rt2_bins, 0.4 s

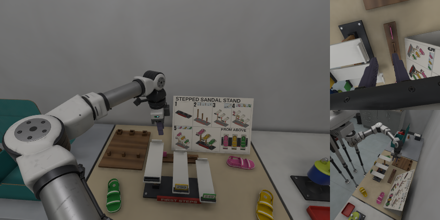R 775 26 227, -1 -10 -99, 100 -3 -1, 30. Base. Camera 259 1 671, 83 1 -56, 2 -100 0

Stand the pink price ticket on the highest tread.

0 156 138 66 139 128 129 186 128 128 128
